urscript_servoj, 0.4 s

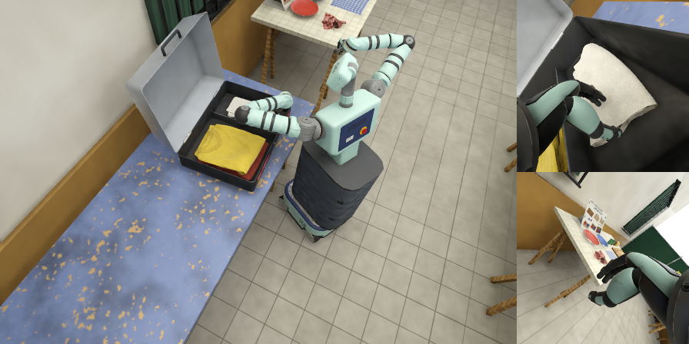R joints 150 99 -115 139 -149 112 -118, 453 -324 268, 21 -15 -97, 79 -55 25, 26, tips 13 20 104, 18 58 105, 4 59 105. L joints 92 71 -85 143 98 -115 166, 402 197 55, -11 -7 -99, -83 -54 13, 54, tips 12 -6 105, 18 -73 105, 3 -73 105. Torso joints 166. Base. Camera -554 1020 1536, 40 -32 -86, -57 -82 4
servoj([2.6179, 1.7264, -2.0143, 2.4263, -2.6048, 1.9513, -2.0630]) # right
rq_move(172) # right
set_thumb([0.013, 0.020, 0.104]) # right
set_index([0.018, 0.058, 0.105]) # right
set_middle([0.004, 0.059, 0.105]) # right
servoj([1.6047, 1.2324, -1.4751, 2.4902, 1.7034, -2.0155, 2.8975]) # left
rq_move(83) # left
set_thumb([0.012, -0.006, 0.105]) # left
set_index([0.018, -0.073, 0.105]) # left
set_middle([0.003, -0.073, 0.105]) # left
set_torso([0.166])
set_base([0.000, 0.000, 0.0000])

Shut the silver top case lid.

servoj([1.7387, 1.2955, -1.4345, 2.5103, 1.8501, -2.0512, 2.8582]) # left
rq_move(82) # left
set_base([0.000, 0.000, -0.0003])
